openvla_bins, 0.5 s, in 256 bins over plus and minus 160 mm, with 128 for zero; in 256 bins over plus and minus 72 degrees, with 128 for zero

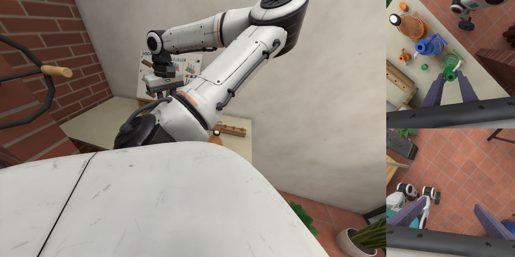R 257 428 -165, 0 78 62, 19 61 -77, 128. L -101 -58 553, 0 78 62, -83 35 -44, 36. Base. Head 79 38. Camera 532, 0 -78 -62

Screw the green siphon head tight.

128 128 128 128 128 128 255 128 128 128 128 47 64 71 128 128 128 128 128
